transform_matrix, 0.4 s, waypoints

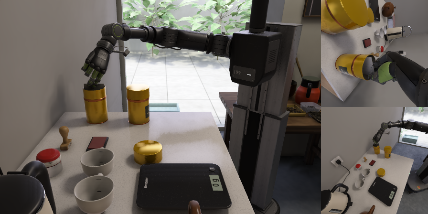R 662 -328 153, 40 -38 -83, 58 81 -8, 15, tips 16 35 114, 26 66 113, 7 65 114, -12 46 64, -26 44 58. Camera 1154 532 453, -65 -65 -39, -71 70 0
matrix: -0.706 0.582 0.405 0.662 0.451 0.809 -0.376 -0.328 -0.546 -0.083 -0.834 0.153; gripper: 0.015; thumb: 0.016 0.035 0.114; index: 0.026 0.066 0.113; middle: 0.007 0.065 0.114; ring: -0.012 0.046 0.064; little: -0.026 0.044 0.058

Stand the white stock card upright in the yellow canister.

matrix: -0.706 0.582 0.405 0.662 0.451 0.809 -0.376 -0.329 -0.546 -0.083 -0.833 0.146; thumb: 0.017 0.035 0.114; index: 0.026 0.065 0.113; ring: -0.012 0.046 0.063
